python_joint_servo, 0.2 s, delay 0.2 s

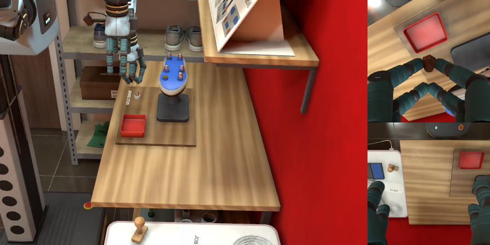R joints -18 137 32 128 -50 69 141, 359 -200 418, 0 0 -100, 0 100 0, 112, tips 19 -66 131, 19 66 131, -19 66 131, -19 -66 131. L joints 72 30 -91 117 -115 85 151, 380 32 226, 13 -6 -99, 45 90 0, 12, tips 19 14 131, 19 -14 131, -19 -7 128, -19 6 128. Torso joints 813. Base. Camera 496 -1264 940, 4 82 -57, 100 -2 5
right.servo_j([-0.316, 2.389, 0.559, 2.236, -0.875, 1.196, 2.465])
right.gripper.move(0.112)
right.move_thumb(0.019, -0.066, 0.131)
right.move_index(0.019, 0.066, 0.131)
right.move_middle(-0.019, 0.066, 0.131)
right.move_ring(-0.019, -0.066, 0.131)
left.servo_j([1.260, 0.522, -1.589, 2.041, -2.015, 1.476, 2.643])
left.gripper.move(0.012)
left.move_thumb(0.019, 0.014, 0.131)
left.move_index(0.019, -0.014, 0.131)
left.move_middle(-0.019, -0.007, 0.128)
left.move_ring(-0.019, 0.006, 0.128)
torso.move(0.813)
base.move(0.000, 0.000, 0.000)

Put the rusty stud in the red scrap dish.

right.servo_j([-0.317, 2.389, 0.557, 2.238, -0.878, 1.193, 2.466])
left.servo_j([1.132, 0.487, -1.740, 1.898, -2.175, 1.269, 2.437])
left.gripper.move(0.000)
left.move_thumb(0.018, 0.005, 0.127)
left.move_index(0.021, 0.001, 0.125)
left.move_middle(-0.019, 0.000, 0.125)
left.move_ring(-0.019, 0.000, 0.125)
torso.move(0.814)
